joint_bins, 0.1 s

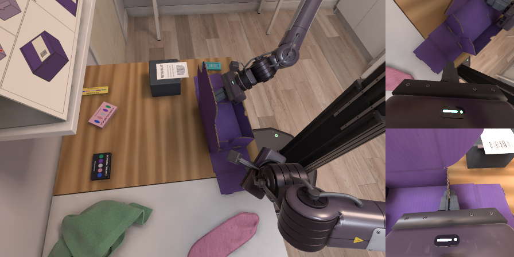R joints -3 25 -60 76 36 -19 38, 418 -126 26, 78 6 -62, 8 -100 0, 2. L joints 6 33 -23 87 -75 -30 55, 365 160 101, -6 -42 -90, -62 -69 36, 0. Torso joints 931. Base. Camera 569 315 668, -9 -46 -88, -99 13 4

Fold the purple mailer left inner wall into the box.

128 128 128 129 128 127 128 0 130 129 131 118 127 136 133 10 127 128 128 128
